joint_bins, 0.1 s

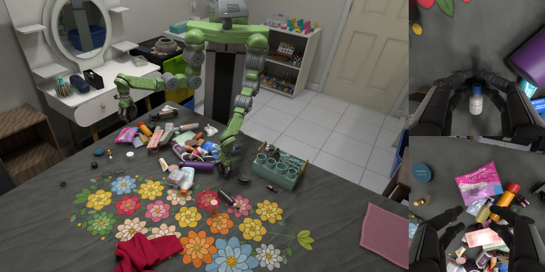R joints 50 4 85 22 123 144 -87, 391 -564 195, 0 0 -100, -94 33 0, 47, tips 19 -32 146, 18 31 146, -18 32 147, -18 -32 146. L joints -13 23 47 17 33 -104 93, 604 73 19, 0 0 -100, -68 -74 0, 8, tips 18 11 147, 18 -12 147, -18 -15 148, -18 16 148. Torso joints 422. Base. Camera 1723 72 1163, -78 -9 -62, -13 99 3

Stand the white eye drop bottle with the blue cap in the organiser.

128 128 128 128 128 128 128 95 128 128 128 128 128 128 128 128 128 128 128 128 128 128 128 128 128 128 128 0 128 127 128 128 130 128 128 128 128 128 128 128 128 128 128 128
